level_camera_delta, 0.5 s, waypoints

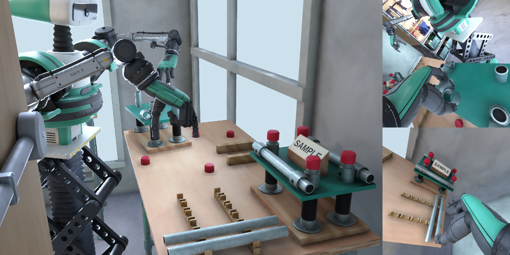R -45 283 815, 0 100 0, 100 0 2, 55, tips 15 -1 124, 15 94 126, 6 44 75, -10 40 67, -21 39 59. L -125 323 1558, 1 100 -1, 35 1 94, 64, tips 15 -8 125, 23 -87 125, 6 -87 125, -10 -42 56, -22 -41 51. Base. Camera 566, -1 32 95, 100 3 0

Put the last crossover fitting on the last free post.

R500500500500500500499t500501500i500500500m500500500r500500500l500500499 L435495525500542500485t502456488i498525497m499522495r500500500l500500500 B500500500
